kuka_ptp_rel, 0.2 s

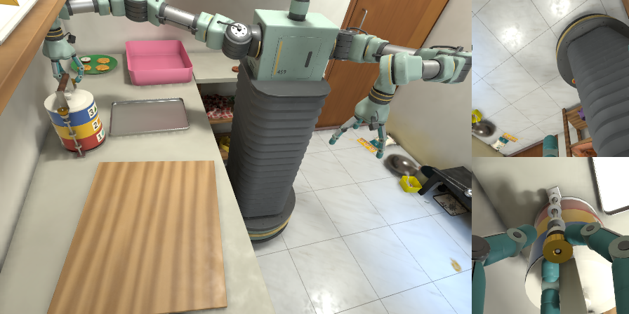R joints 63 117 -79 51 -106 106 36, 9 -823 211, 0 0 -100, 71 71 0, 31, tips 0 -23 147, 20 12 147, -21 12 147. L joints 102 32 -89 112 -116 114 -48, 438 114 237, 0 0 -100, 0 -100 0, 142, tips 0 82 147, 71 -41 147, -71 -41 147. Torso joints 362. Base. Camera 987 -434 732, -70 20 -69, 18 98 10

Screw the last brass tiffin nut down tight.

R: PTP_REL {A1 -0.38, A2 -0.13, A3 0.15, A4 -0.32, A5 -0.10, A6 0.56, A7 3.73}
R: GRIP(23.0)
R: SET_thumb({thumb_x 0.0, thumb_y 2.2, thumb_z -2.1})
R: SET_index({index_x -1.7, index_y -1.2, index_z -1.7})
R: SET_middle({middle_x 2.7, middle_y -1.1, middle_z -1.8})
